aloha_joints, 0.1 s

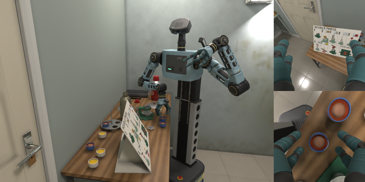R joints 5 33 -69 129 16 -87 94, 211 -30 76, 7 19 -98, 94 -35 0, 68, tips 19 -42 131, 19 42 131, -19 42 131, -19 -42 131. L joints 14 57 43 142 86 -95 97, 395 302 547, 81 -31 -50, -44 -89 -16, 112, tips 19 66 131, 19 -66 131, -19 -66 131, -19 66 131. Torso joints 784. Base. Camera 1340 841 684, -66 -70 -28, -72 69 -1
[0.241, 0.990, 0.745, 2.475, 1.507, -1.664, 1.702, 1.00, 0.019, 0.066, 0.131, 0.019, -0.066, 0.131, -0.019, -0.066, 0.131, -0.019, 0.066, 0.131, 0.094, 0.582, -1.200, 2.255, 0.274, -1.520, 1.649, 0.61, 0.019, -0.042, 0.131, 0.019, 0.042, 0.131, -0.019, 0.042, 0.131, -0.019, -0.042, 0.131, 0.784, 0.000, 0.000, 0.000]

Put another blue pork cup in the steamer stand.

[0.241, 0.990, 0.745, 2.475, 1.507, -1.664, 1.702, 1.00, 0.019, 0.066, 0.131, 0.019, -0.066, 0.131, -0.019, -0.066, 0.131, -0.019, 0.066, 0.131, 0.082, 0.567, -1.215, 2.171, 0.250, -1.447, 1.638, 0.61, 0.019, -0.041, 0.131, 0.019, 0.042, 0.131, -0.019, 0.043, 0.131, -0.019, -0.043, 0.131, 0.784, 0.000, 0.000, 0.000]
